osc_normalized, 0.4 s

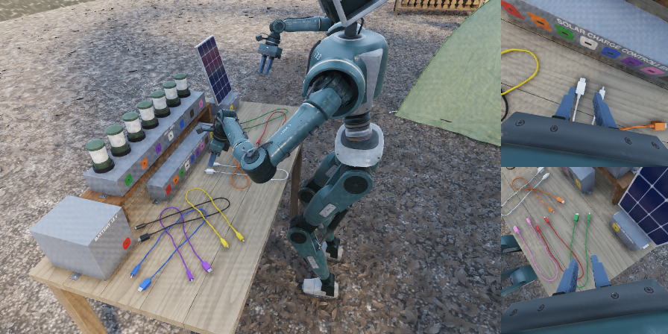R 416 -310 227, 20 43 -88, 91 -42 0, 26. L 485 219 58, 37 5 -93, 15 -99 1, 34. Base. Camera -7 1156 813, 27 -75 -61, -95 -30 -5

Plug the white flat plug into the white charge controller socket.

[0.000, 0.000, 0.000, 0.000, 0.000, 0.000, 0.53, 0.019, 0.043, -0.169, 0.008, -0.010, -0.035, 0.38, 0.000, 0.000, 0.000]
